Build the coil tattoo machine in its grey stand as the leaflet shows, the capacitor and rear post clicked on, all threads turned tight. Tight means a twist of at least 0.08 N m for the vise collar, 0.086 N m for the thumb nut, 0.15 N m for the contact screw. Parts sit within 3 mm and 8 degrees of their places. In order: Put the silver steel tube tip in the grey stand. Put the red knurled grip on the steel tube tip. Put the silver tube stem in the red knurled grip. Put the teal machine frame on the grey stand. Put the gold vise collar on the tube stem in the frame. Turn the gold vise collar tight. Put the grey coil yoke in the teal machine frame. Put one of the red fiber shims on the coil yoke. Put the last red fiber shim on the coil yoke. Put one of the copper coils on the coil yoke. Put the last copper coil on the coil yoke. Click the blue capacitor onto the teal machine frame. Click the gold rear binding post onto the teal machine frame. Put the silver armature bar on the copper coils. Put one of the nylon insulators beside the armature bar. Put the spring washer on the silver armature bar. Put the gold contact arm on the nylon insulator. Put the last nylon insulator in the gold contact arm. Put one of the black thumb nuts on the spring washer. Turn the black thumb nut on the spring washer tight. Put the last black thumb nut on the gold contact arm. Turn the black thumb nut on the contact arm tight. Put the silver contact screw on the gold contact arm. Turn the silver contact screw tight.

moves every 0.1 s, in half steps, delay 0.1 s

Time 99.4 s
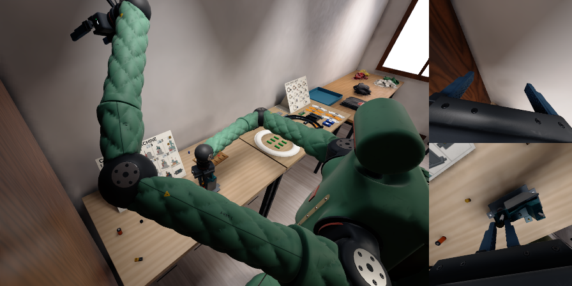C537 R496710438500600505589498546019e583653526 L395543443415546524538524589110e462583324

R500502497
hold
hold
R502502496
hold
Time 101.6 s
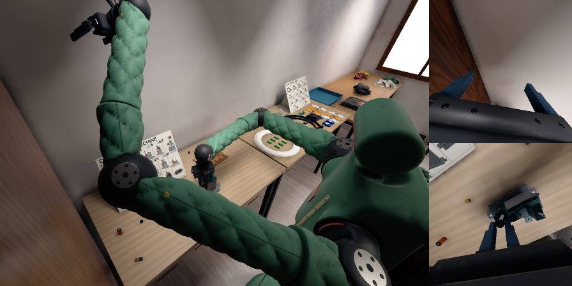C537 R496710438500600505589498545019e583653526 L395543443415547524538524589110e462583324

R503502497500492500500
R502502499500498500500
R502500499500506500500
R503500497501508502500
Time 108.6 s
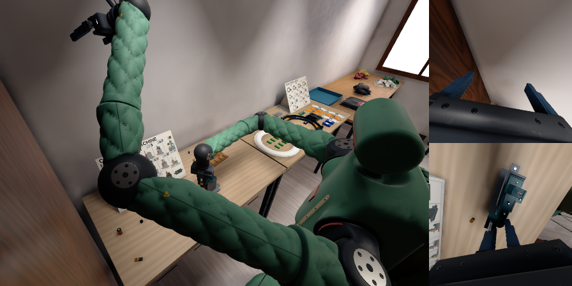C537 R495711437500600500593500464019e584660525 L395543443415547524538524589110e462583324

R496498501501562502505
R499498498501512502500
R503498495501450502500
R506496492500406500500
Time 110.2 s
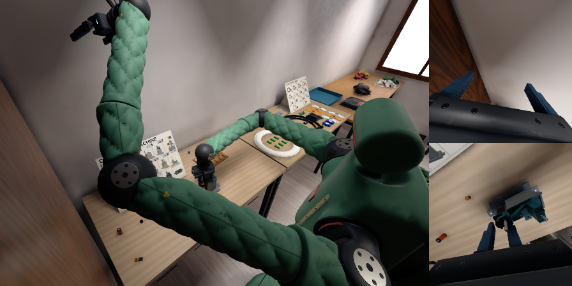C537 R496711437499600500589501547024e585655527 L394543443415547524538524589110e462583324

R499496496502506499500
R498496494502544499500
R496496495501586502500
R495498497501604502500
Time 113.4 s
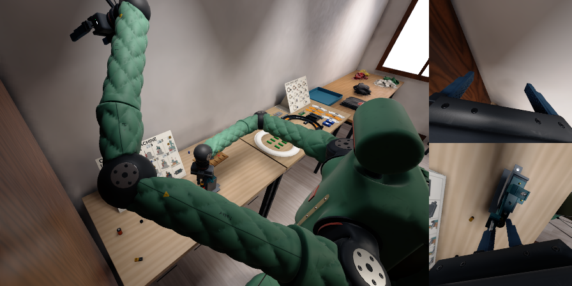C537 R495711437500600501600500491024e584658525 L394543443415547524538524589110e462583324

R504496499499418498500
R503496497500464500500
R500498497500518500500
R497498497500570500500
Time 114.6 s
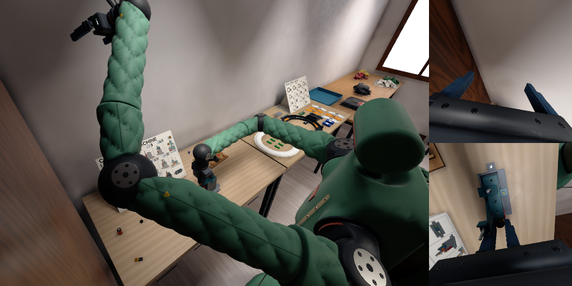C537 R494711438501600500567500426023e584662524 L395543443415547524538524589110e462583324

R505496493498404501500
R509496495500392500500
R509496495502392499500
R507496496500392500500e494478502
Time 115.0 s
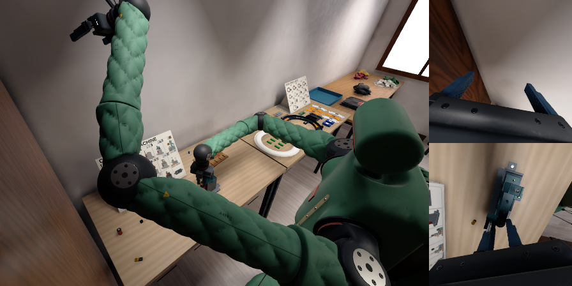C537 R495712437500600500597500476024e584659525 L394543443415547524538524589110e462583324

R507498499499394498500
R504496499500430500500
R503498497500476500500
hold
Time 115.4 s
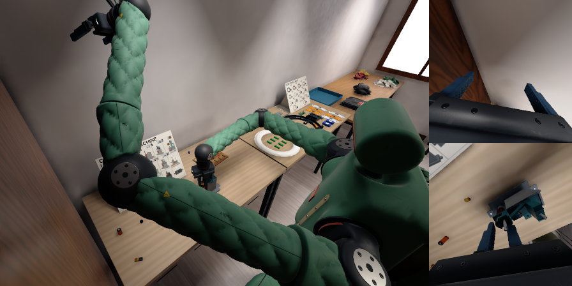C537 R496711437500600500589500546024e584655526 L395543443415547524538524589110e462583324

hold
R500496497500500500491
R500496497500508500500
R497498497500546500500
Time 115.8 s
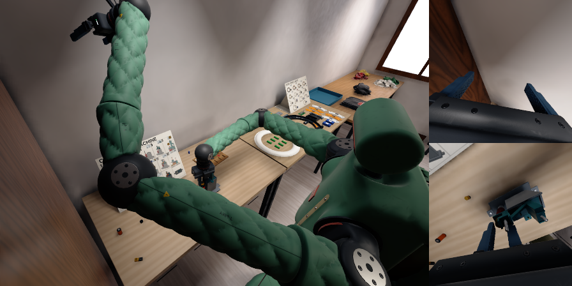C537 R496711437500600500589500546024e584655526 L394543443415547524538524589110e462583324

R496498495500584500500
R495498497501606502500
R493498498501608502496
R494498499500610500500
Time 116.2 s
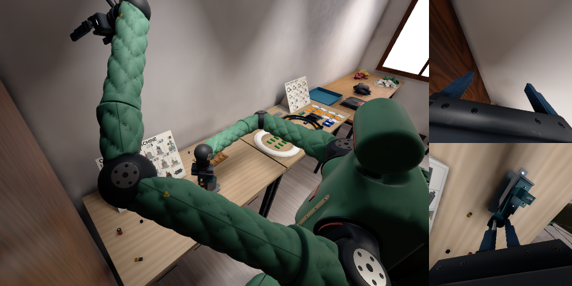C537 R495711437500600500596500473019e584659525 L394543443415547524538524589110e462583324

R494498499500608500510e492518491
R494498499501580502505
R499498498501538502500
R503498495500480500500
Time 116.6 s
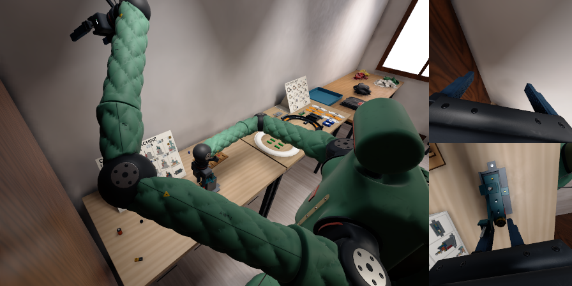C537 R493712438500600500567500426025e584661525 L394543443415547524538524589110e462583324

R505496493500426500500
R506496495500396500500
R507496496500388500500
R507496496500392500500
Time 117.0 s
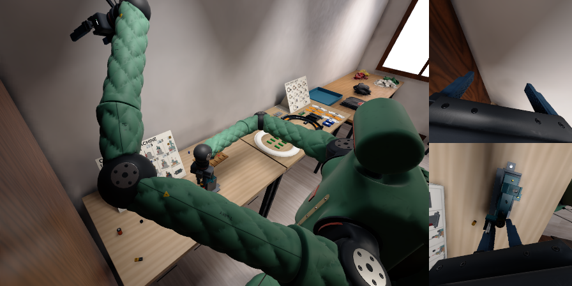C537 R495712437500600500596500474024e584659525 L395543443415547524538524589110e462583324

R507498496500390500500
R506498498500408500491
R504496499500448500500
R502496499500500500500
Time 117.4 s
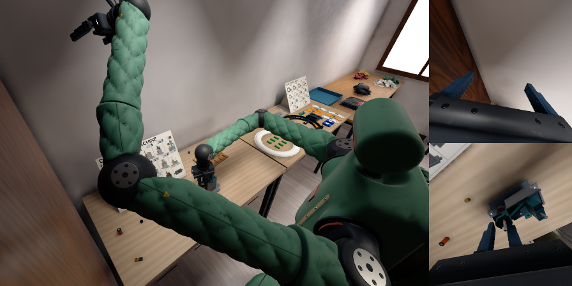C537 R496712437500600500590500544020e584656526 L394543443415547524538524589110e462583324

R497496497500556500500
R495498497502594499500e491518492
R495498497502608499495
R493496498501610502500
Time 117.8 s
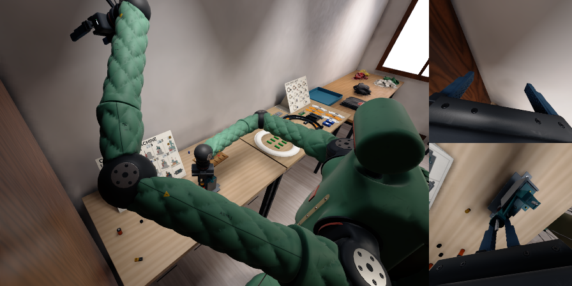C537 R495712437501600500600499498019e584657526 L395543443415547524538524589110e462583324

R494498499501608502500
R494498499501602502510
R496498501501570502505e495514494
R499496498501522502500
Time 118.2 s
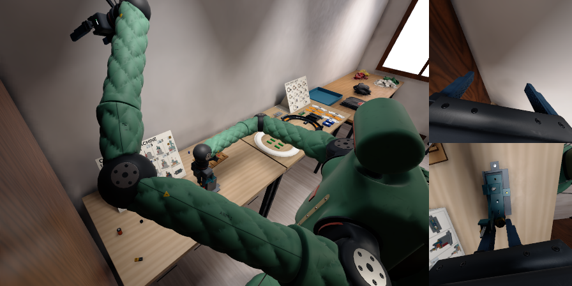C537 R494712438501600500570500429029e584662524 L395543443415547524538524589110e462583324

R503496495500462500500
R505496493500414500500
R506496495500394500500
R508498494500390500500
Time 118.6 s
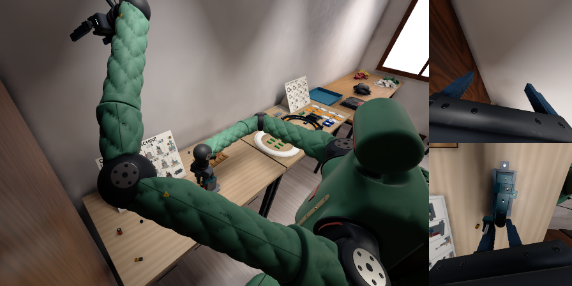C537 R494712437500600500592500460024e584660525 L394543443415547524538524589110e462583324

R507498496500390500500
R507498499500390500491
R504496499499420498500e497486503
R503496497499464498500
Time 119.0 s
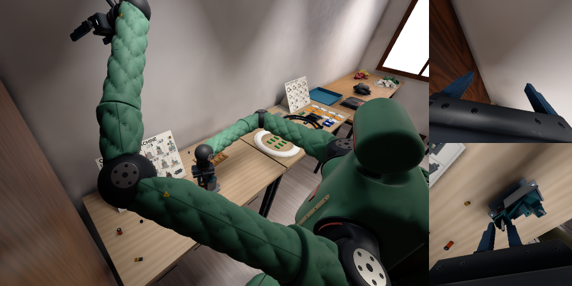C537 R496712437500600500592500538024e584656526 L395543443415547524538524589110e462583324

R500496497500518500500
R497498497501572502500
R495498497500600500495
R495498497500608500500
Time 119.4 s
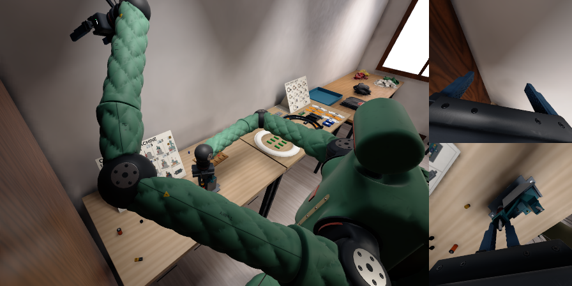C537 R495712437500600500599500513019e584656526 L394543443415547524538524589110e462583324

R493498498501610502500e492522491
R494498499501610502500
R494496499501596502510
R497498500501554502505
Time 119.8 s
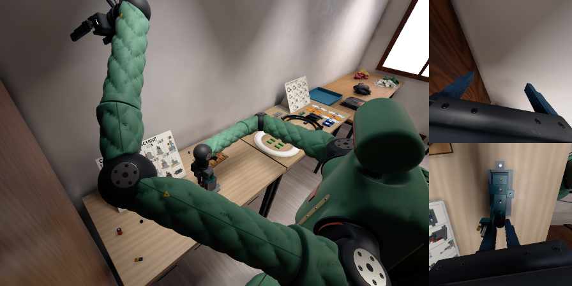C537 R494712438500600500577500436019e584661525 L395543443415547524538524589110e462583324

R499496498500504500500
R502496496500446500500
R505496493500404500500
R508498494500390500500
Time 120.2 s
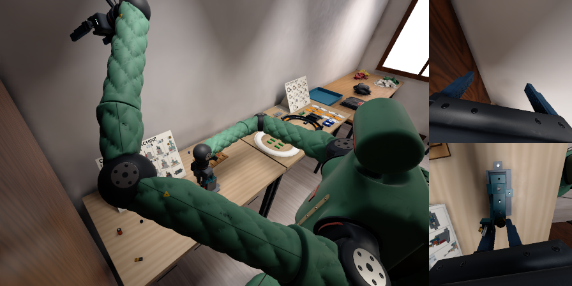C537 R494712438501600500585500447024e584661525 L394543443415547524538524589110e462583324

R508498494500390500500e495478504
R507496496500388500500
R507496499500396500500
R504498499500434500500
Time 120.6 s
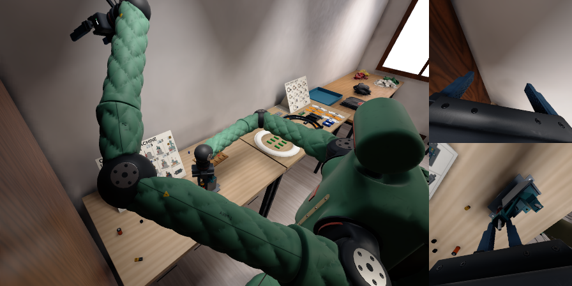C537 R495712437500600501596500528024e584656526 L395543443415546524538524589110e462583324

R502498499500476500500
hold
hold
R500496497500500500491
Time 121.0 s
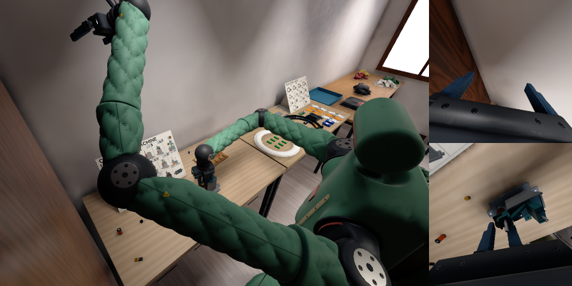C537 R496712437500600501589500547024e584655526 L394543443415547524538524589110e462583324

R500496497500506500500
R499496496500544500500
R496496495500586500500
R495496497500606500500
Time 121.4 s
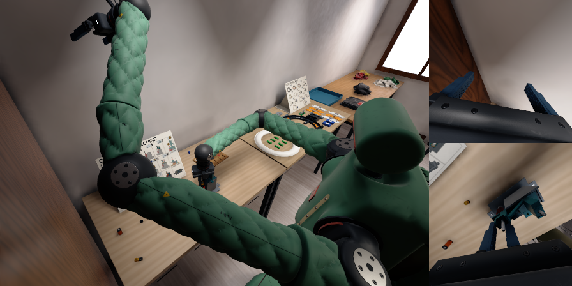C537 R495712437500600500597500525019e584656526 L395543443415547524538524589110e462583324

R493496498500608500496
R494498499501610502500e494520492
R494498499501610502510
R496498501501580502505
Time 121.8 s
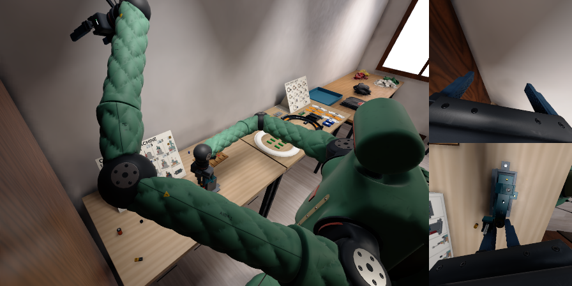C537 R494712437501600500583500445019e584660525 L395543443415547524538524589110e462583324

R497498500501536502500
R502498496500480500500
R505496493500426500500
R506496492500396500500
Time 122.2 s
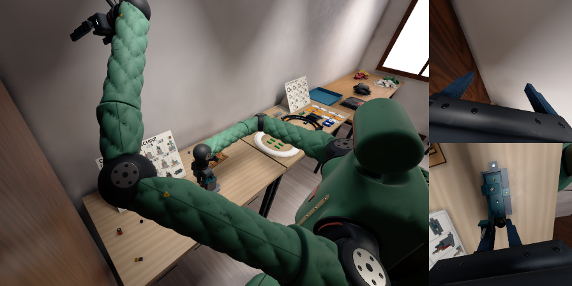C537 R494712438501600500577500437024e584662525 L394543443415547524538524589110e462583324

R508496494500390500500
R507496496500388500500
R507498499500392500500e498480504
R507498499500408500491
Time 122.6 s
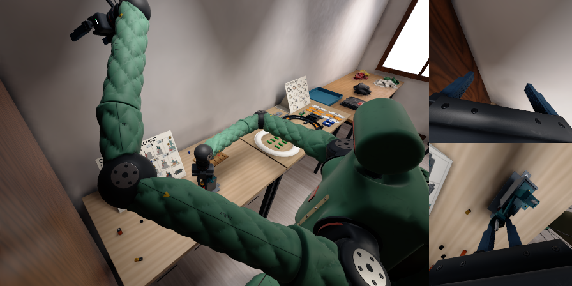C537 R495712437500600500599500515024e584658526 L395543443415547524538524589110e462583324

R504496499500448500500
R500498497500502500500
R496496495500556500500
R496496495500592500500
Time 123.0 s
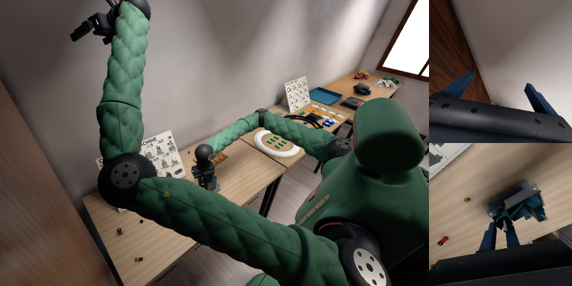C537 R496712437500600500593500537019e584655526 L395543443415547524538524589110e462583324

R495498497500608500500
R493498498500610500500
R494498499501610502500e494520492
R494498499501606502510
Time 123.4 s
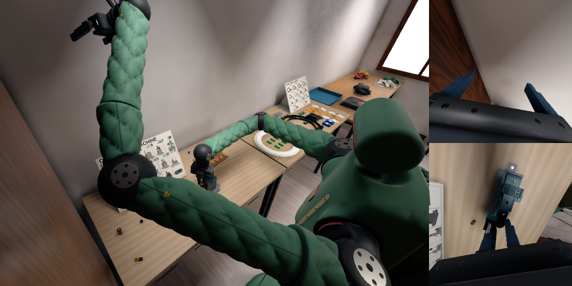C537 R495712437501600500591499459019e584660525 L395543443415547524538524589110e462583324

R494498499501570502505
R497496497501522502500
R503496495500462500500
R506496495500412500500
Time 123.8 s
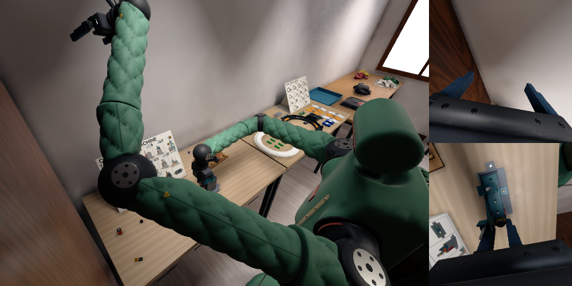C537 R494712438500600500570500429024e584662525 L394543443415547524538524589110e462583324

R506498495500394500500
R509498495500390500500
R507496496500390500500
R507496499500390500491e497480503
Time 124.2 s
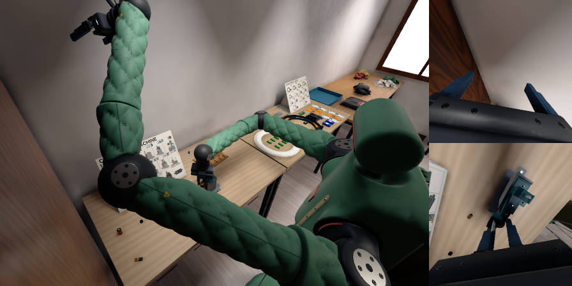C537 R495712437500600500600500501024e584658526 L395543443415547524538524589110e462583324

R504496499500420500500
R503498497500462500500
R502498496499518498500
R497498497500572500500
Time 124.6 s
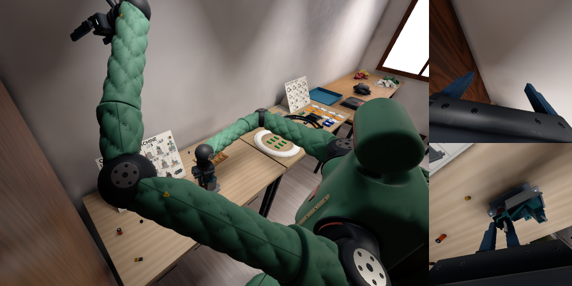C537 R496712437500600500590500545019e584655526 L395543443415547524538524589110e462583324

R495498497500600500495
R495498497500608500500
R493498498500608500500e492520491
R494498499501608502500
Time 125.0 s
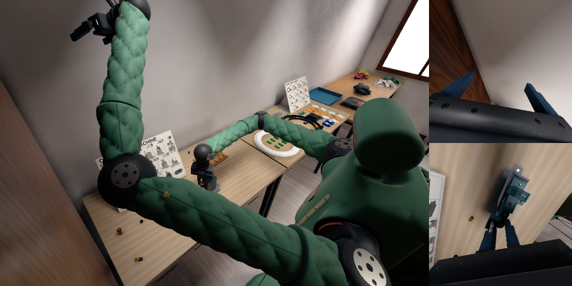C537 R495712437501600500596499472019e584659525 L395543443415547524538524589110e462583324

R494498499501598502510
R496498498501556502505
R497498497501506502500
R503498495500444500500
